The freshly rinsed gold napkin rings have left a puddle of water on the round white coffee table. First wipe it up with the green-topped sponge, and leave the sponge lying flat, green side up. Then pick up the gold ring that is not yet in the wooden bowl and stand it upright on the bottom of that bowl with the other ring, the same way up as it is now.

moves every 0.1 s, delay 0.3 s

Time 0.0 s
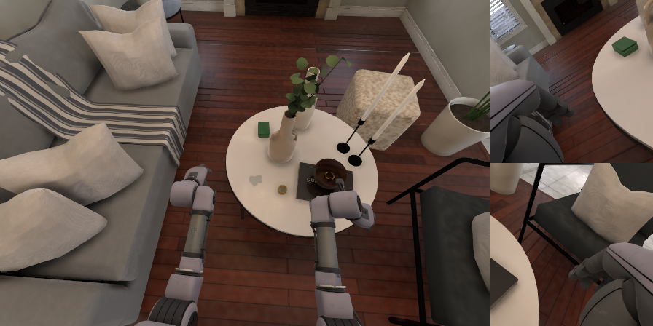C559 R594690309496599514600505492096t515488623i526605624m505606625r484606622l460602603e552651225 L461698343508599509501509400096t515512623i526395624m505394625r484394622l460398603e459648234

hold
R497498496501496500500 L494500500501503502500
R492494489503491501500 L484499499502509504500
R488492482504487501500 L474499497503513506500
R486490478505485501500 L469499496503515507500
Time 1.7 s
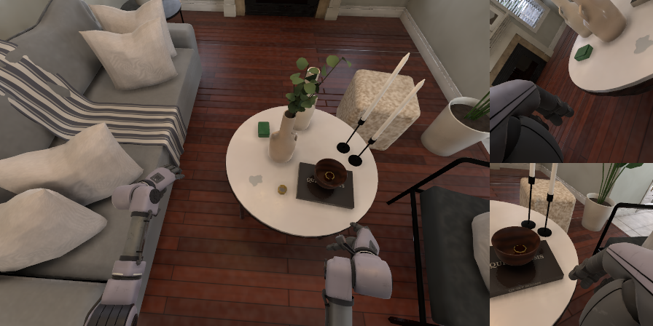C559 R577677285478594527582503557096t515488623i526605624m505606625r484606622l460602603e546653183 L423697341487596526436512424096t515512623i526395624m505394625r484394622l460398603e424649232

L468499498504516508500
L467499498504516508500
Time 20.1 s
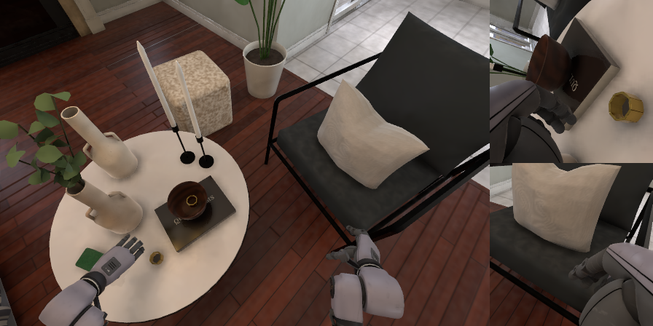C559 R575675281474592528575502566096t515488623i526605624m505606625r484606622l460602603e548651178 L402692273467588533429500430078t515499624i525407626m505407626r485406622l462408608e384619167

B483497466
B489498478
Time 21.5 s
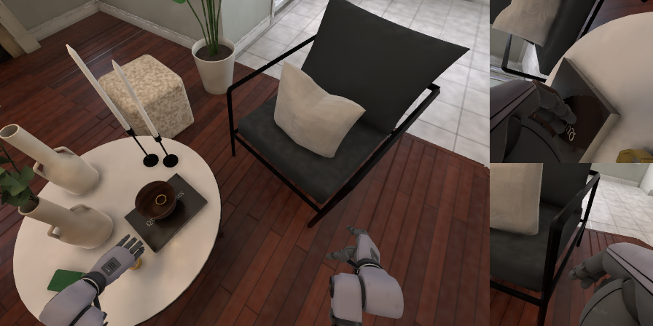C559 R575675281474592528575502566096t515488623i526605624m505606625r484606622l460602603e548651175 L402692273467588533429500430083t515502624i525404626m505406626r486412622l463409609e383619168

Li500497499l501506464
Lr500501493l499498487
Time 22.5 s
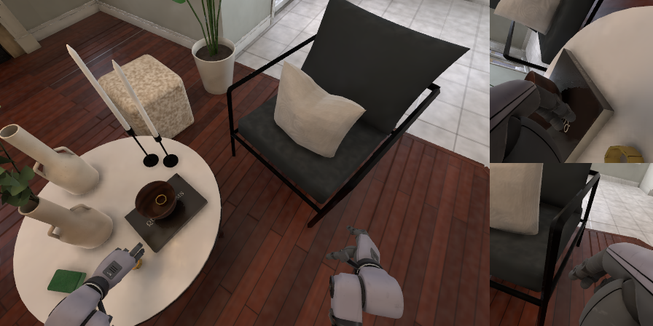C559 R574675281474593528575502566096t515488623i526605624m505606625r484606622l460602603e548651175 L401695270464588529437500422086t515503624i525403626m505403625r489460566l473463560e389622165

Lt501500500i500501500m500501500r500499500l500499500
L499501499500499500500t500503500r500500501
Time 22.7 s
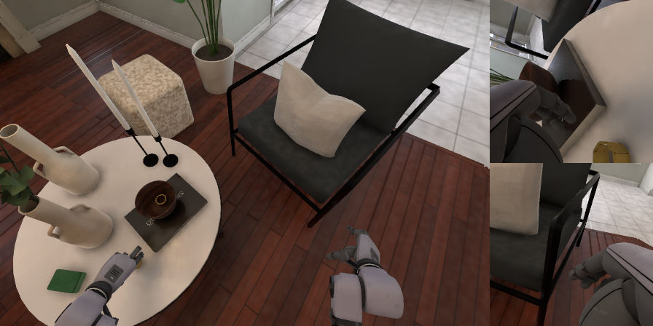C559 R575675281474593528575502566096t515488623i526605624m505606625r484606622l460602603e548651175 L401697268462588527443500418083t515502624i525405625m505403625r489460566l473463560e395625162

Lm500498500r500500501l500500501
L500500500
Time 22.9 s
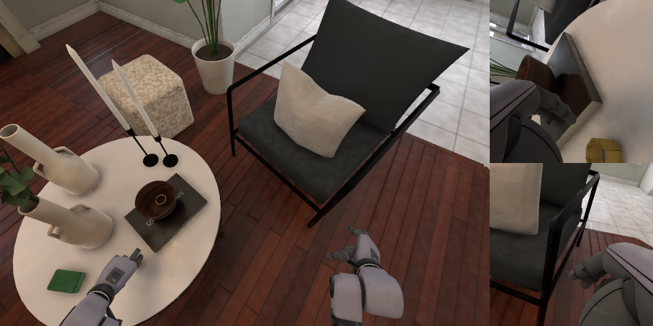C559 R575675281474593528575501566096t515488623i526605624m505606625r484606622l460602603e548651175 L401700266460588524448500414074t515496625i525407626m505407625r489460565l473463559e398626160

hold
L500505504500499500500t500497500i500503500m500504500
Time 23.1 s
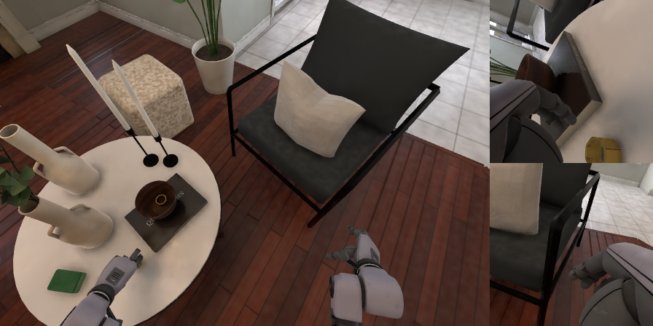C559 R574675281474592528575502566096t515488623i526605624m505606625r484606622l460602603e548651175 L401700266460588524449500414079t515500625i525406626m505406625r489460566l473462559e399626160

L498513511500498501500i500504500m500505500
L498521515500497501500t500497500i500504500m500505500
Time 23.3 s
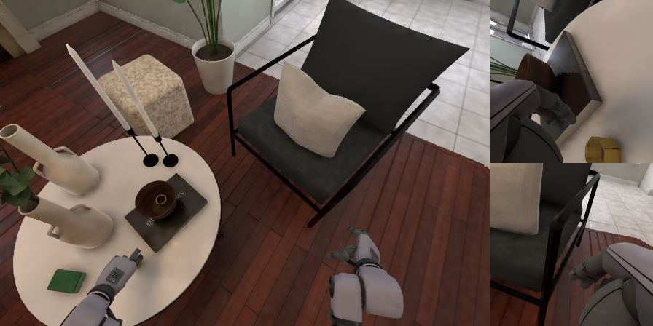C559 R575675281474592528575502566096t515488623i526605624m505606625r484606622l460602603e548651175 L401700266460588524449500414080t515501625i525406626m505406625r489460566l473462560e399626160

L498526515500497500500t500497500i500504500m500505500
L497525510500498500500t500497500i500504500m500505500
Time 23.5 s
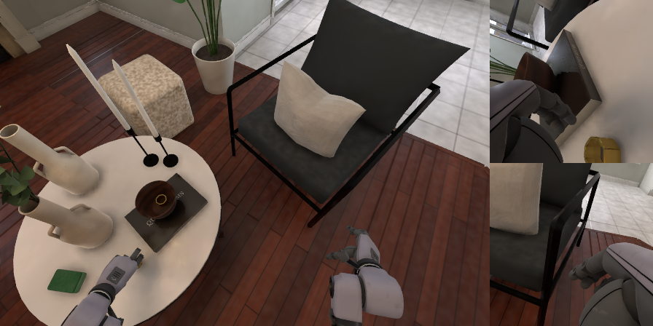C559 R574675281474593528575502566096t515488623i526605624m505606625r484606622l460602603e548651175 L400701267460588524449500414077t515499625i525408626m505408625r489460566l473462560e400627161

L496522504t500497500i500504500m500505500
L497515500t500497500i500504500m500505500
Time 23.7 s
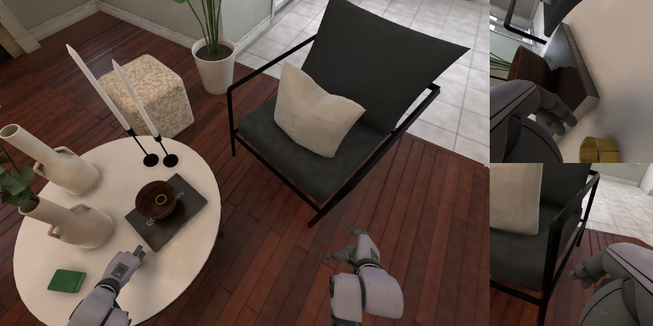C559 R575675281474593528575501566096t515488623i526605624m505606625r484606622l460602603e548651175 L400706270459588523451500413072t515498625i524410626m505411625r489460566l473462560e404632163

L499507500t500497500i500505500m500505500
Lt500497500i500505500m500505500
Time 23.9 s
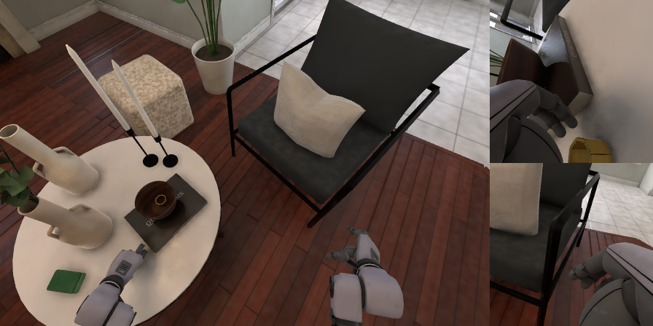C559 R575675281474593528575501566096t515488623i526605624m505606625r484606622l460602603e548651175 L399711272458588522453500412068t515496625i524413625m505414625r489460566l473462560e407636166

Lt500497500i500505500m500505500
Lt500497500i500505500m500505500
